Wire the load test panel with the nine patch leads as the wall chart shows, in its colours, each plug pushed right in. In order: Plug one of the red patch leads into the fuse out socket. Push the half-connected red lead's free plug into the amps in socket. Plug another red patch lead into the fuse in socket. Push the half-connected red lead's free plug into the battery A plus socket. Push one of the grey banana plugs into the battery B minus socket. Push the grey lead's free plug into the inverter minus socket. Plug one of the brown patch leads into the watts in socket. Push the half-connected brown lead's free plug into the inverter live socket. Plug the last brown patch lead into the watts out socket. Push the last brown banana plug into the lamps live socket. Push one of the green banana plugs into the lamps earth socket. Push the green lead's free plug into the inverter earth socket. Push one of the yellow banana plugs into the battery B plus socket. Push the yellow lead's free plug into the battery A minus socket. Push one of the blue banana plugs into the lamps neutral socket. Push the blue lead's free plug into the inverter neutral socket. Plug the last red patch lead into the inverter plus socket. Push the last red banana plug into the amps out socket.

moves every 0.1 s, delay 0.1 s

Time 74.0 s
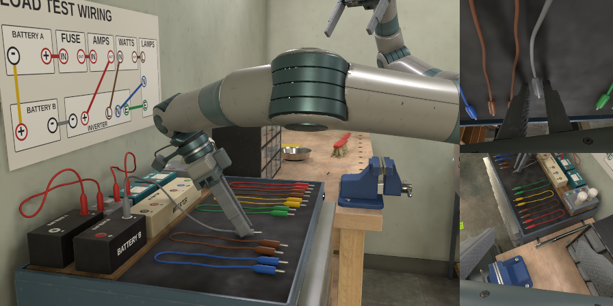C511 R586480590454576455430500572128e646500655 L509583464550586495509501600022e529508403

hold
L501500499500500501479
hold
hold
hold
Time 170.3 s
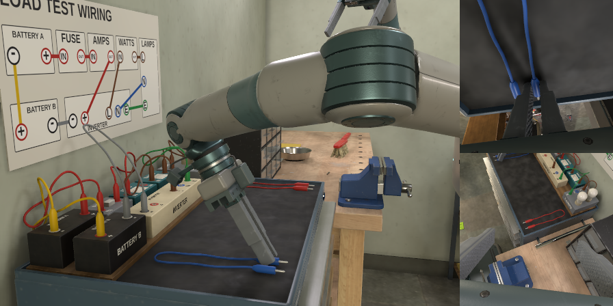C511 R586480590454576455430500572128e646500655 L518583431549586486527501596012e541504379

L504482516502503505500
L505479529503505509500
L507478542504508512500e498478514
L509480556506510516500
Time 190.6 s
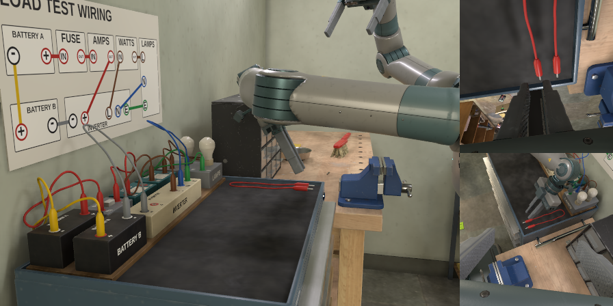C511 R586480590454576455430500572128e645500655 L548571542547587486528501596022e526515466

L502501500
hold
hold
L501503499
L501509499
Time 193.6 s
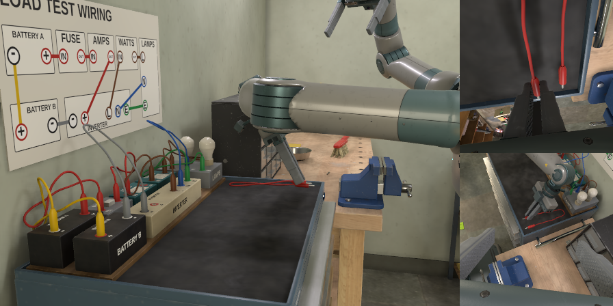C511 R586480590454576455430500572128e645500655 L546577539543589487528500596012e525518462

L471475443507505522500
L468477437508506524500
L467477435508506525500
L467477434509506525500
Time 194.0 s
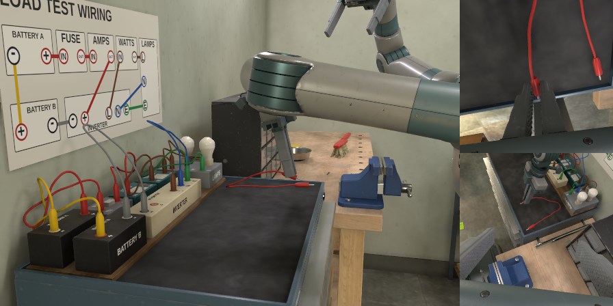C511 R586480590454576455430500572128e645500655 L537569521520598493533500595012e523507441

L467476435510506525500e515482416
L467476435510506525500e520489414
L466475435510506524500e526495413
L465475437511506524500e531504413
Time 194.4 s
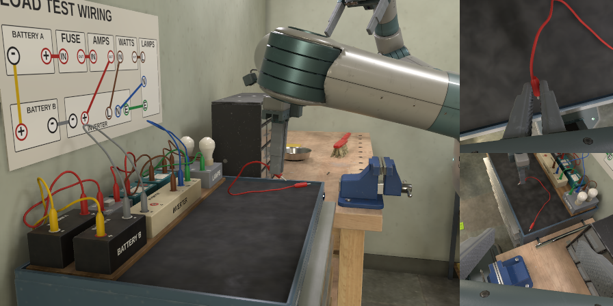C511 R586480590454576455430500572128e645500655 L526561499490599504539500592012e528500411

L463475441511506524500e536510414
L458476449512506524500
L452477459512506524500
L442479473513506524500
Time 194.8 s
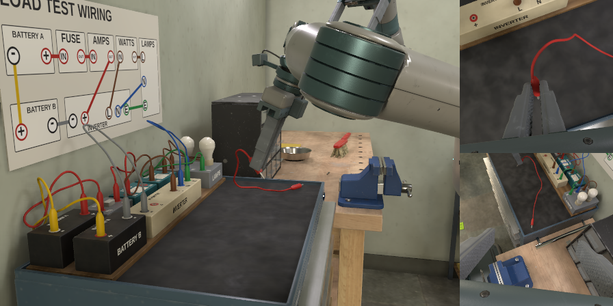C511 R586480590454576455430500572128e645500655 L513553479463591519546500589012e540502382

L434482484514505524500
L428485494514505524500e517529472
L426490500514505523500e511527482
L430498503513505521500e506527489
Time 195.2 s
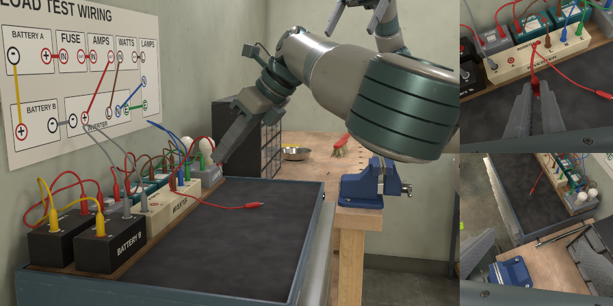C511 R586480590454576455430500572128e645500655 L491546472442574535552500586012e549512367

L437507503512504518500e502529494
L450517503509503513500e499527498
L462524503506502509500
L476528502504501505500
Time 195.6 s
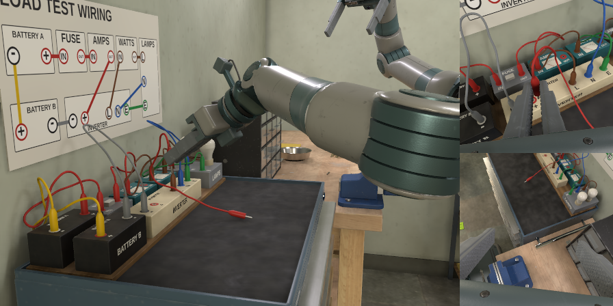C511 R586480590454576455430500572128e645500656 L469548472431555547556500583012e550521364

L486527503
L493523502
L497518502
L499512501
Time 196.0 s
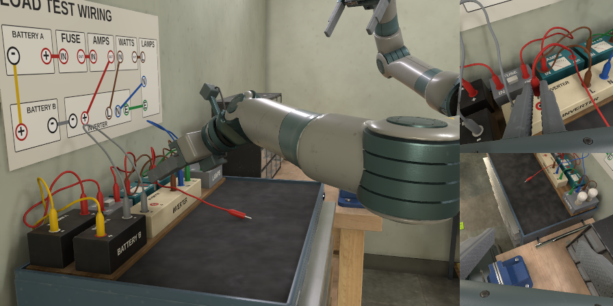C511 R586480590454577455430500572128e645500655 L462557473429550549557500582012e550527365

L501508500
L501503500
hold
hold
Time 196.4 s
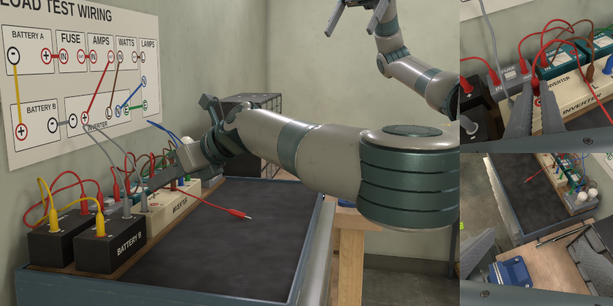C511 R586480590454577455430500572128e645500655 L462561473429550549557500582012e549529365

hold
hold
L501499500
hold
hold
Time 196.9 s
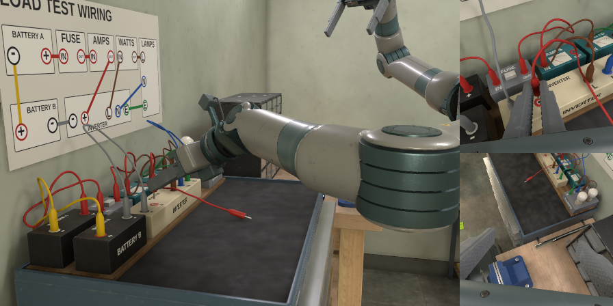C511 R586480590454576455430500572128e645500655 L461561474429550549557500582012e549529365

L501501500
L501503500
L501506501
L501508500
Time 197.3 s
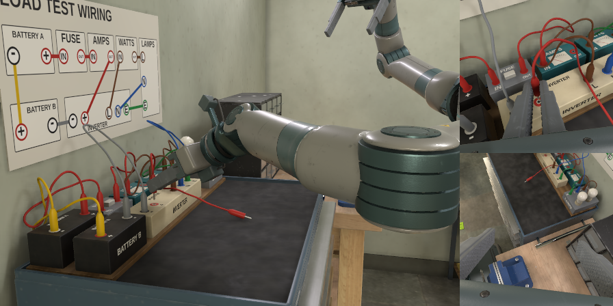C511 R586480590454576455430500572128e645500655 L461561474429550549557500582012e549529365

L501511500
L501512499
L501514499e500504500
L501515500
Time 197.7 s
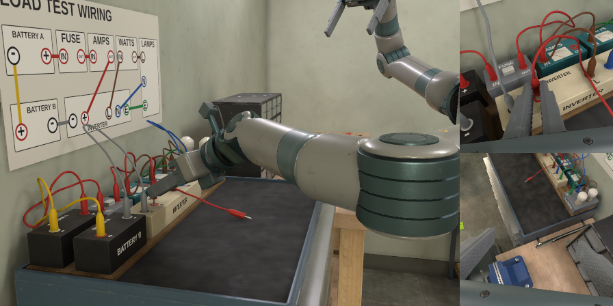C511 R586480590454576455430500572128e645500655 L461565474429550549557500582012e549531365

L501515501
L501514501
hold
L501508501
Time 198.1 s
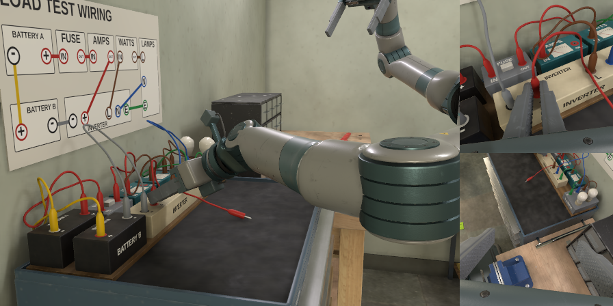C511 R587480590454576455430500572128e646500656 L461567474428549549557501582012e549532365

L501503500
L501498500
L501497501
hold
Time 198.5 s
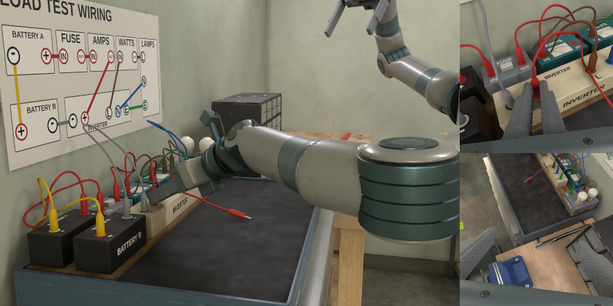C511 R586480590454577455430500572128e645500656 L461567474429550549557500582012e549532365

hold
L502497501500501501515
L502497501500501501510
hold
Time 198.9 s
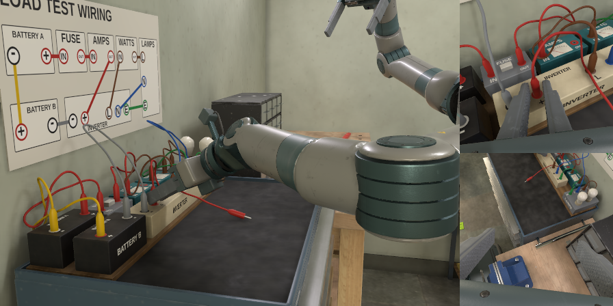C511 R586480590454577455430500572128e646500656 L461567474429550549557500582027e549532365

L501499499500500500500
L501499498
L503497497
L506493496
L510488494499499499500
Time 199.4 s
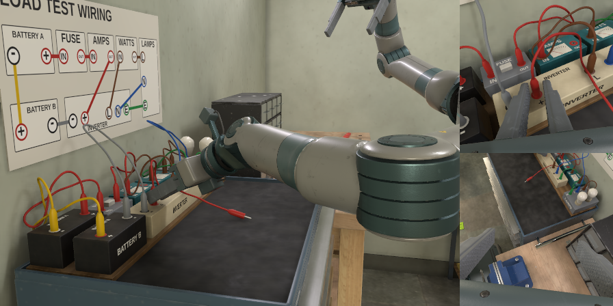C511 R586480590454576455430500572128e646500656 L462567474429550549557501582022e549531365

L515485492498498497500
L519484493496497494500
L523485494494495490500
L524490499491492485500e485474518
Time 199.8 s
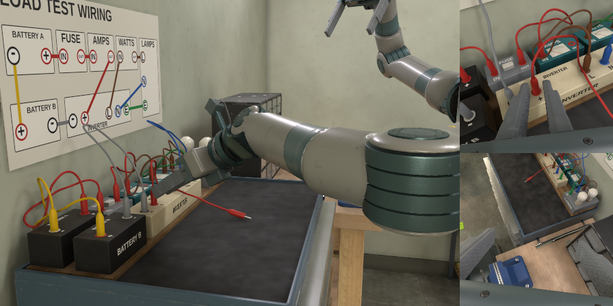C511 R586480590454577455430500572128e646500656 L466563472430553547556501583022e551529363

L525496503488489480500e476470530
L526501508486488476500e470468540
L527504510486487473500e468469548
L527503511487486472500
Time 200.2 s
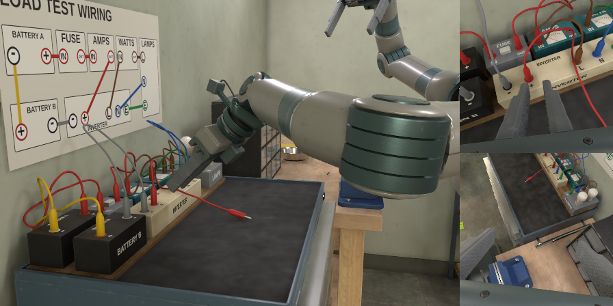C511 R586480590454577455430500572128e645500655 L474561472438572533546500589022e545520371

L528503511487485471500
L529503512488486470500
L529503512490486470500
L529504513492486470500
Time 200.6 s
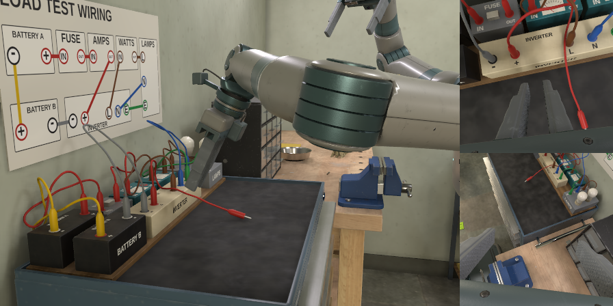C511 R586480590454577455430500572128e645500655 L483562476462592512531500595022e535511388

L528505512493486470500
L528507512494486469500
L527510512495486469500
L525513512497487470500
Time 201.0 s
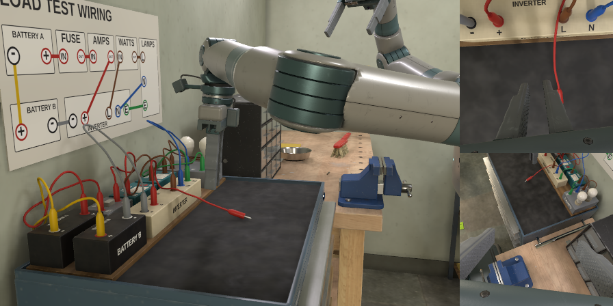C511 R586480590454577455430500572128e645500655 L492564481496600500515500599022e529509403

L524514512498487472500
L521513510499489476500
L518512509500491480500e495511518
L513509507500494486500e497504514
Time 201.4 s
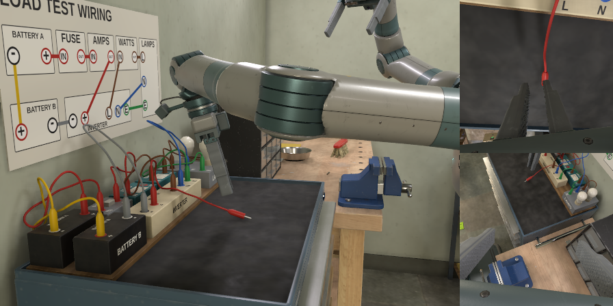C511 R586480590454576455430500572128e645500655 L500569485530595499500501600022e525514414

L509506504500496491500e499498509
L506502502
L503501500
hold
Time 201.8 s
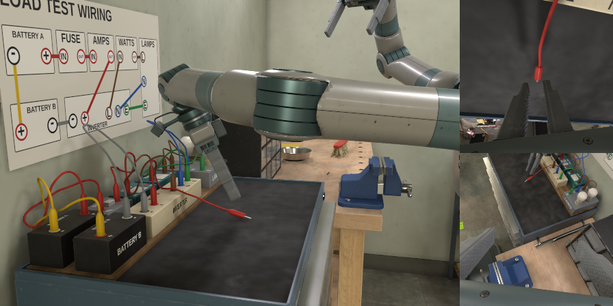C511 R586480590454576455430500572128e645500655 L504572487543590501494501600022e524514417

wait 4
L501500498
hold
hold
L502502499501503502500
L503506499501507505500
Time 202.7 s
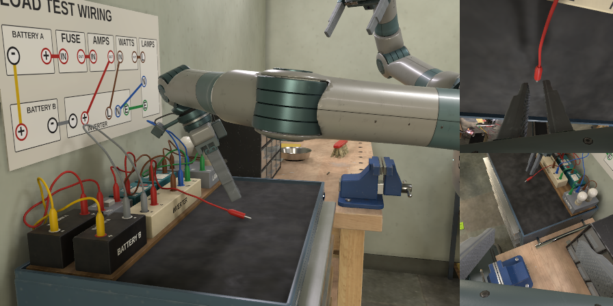C511 R586480590454576455430500572128e645500655 L504572487543590502494501600022e524514417

L504512500501512508500
L504517501500515511500
L504519502500513509500
L503518501500509506500
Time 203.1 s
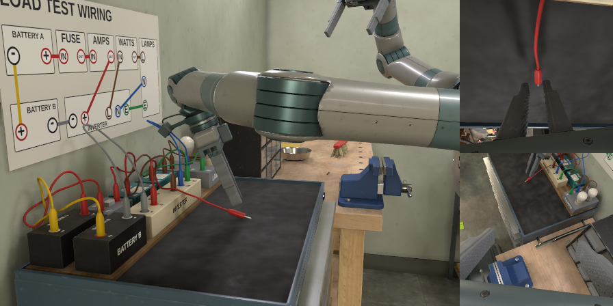C511 R586480590454576455430500572128e645500655 L504575488536593498505500600022e524515416

L502515500501504503500
L501510499
L501505498
hold
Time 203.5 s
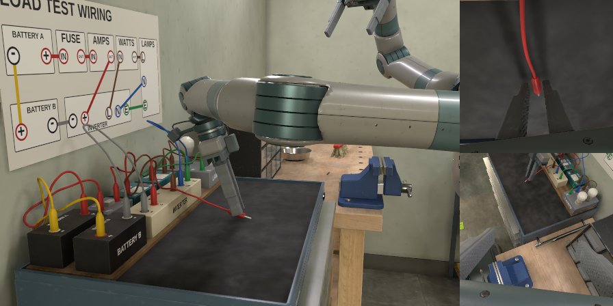C511 R586480590454576455430500572128e645500655 L505581488530595495513501599022e524517416

hold
hold
L500499499500500500479
hold
hold
